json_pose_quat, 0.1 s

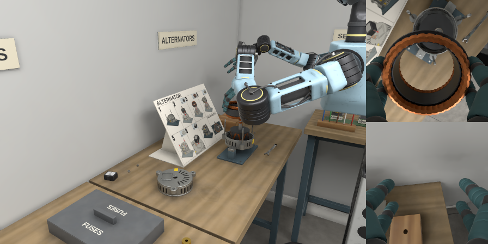R 632 -304 330, 78 -9 -61, -11 -99 0, 87, tips 19 -52 131, 19 52 131, -19 52 131, -19 -52 131. L 415 127 238, 8 -11 -99, -84 -54 0, 107, tips 19 61 131, 19 -63 131, -19 -63 131, -19 61 131. Base. Camera 37 1171 565, 50 -80 -34, -85 -53 0
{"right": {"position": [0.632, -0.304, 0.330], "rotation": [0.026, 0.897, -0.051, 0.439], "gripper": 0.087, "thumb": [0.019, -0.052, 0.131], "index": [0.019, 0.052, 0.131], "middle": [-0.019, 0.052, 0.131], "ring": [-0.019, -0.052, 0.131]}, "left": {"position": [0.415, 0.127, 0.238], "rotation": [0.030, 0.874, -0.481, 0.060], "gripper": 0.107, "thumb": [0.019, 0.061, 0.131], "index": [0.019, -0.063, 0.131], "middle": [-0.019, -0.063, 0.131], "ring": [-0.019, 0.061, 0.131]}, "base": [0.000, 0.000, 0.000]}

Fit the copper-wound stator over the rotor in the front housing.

{"right": {"position": [0.631, -0.305, 0.330], "rotation": [0.025, 0.897, -0.051, 0.439]}, "left": {"position": [0.427, 0.072, 0.219], "rotation": [0.033, 0.866, -0.494, 0.064], "gripper": 0.093, "thumb": [0.019, 0.017, 0.131], "index": [0.020, 0.005, 0.123], "middle": [-0.018, 0.006, 0.123], "ring": [-0.018, -0.004, 0.123]}}
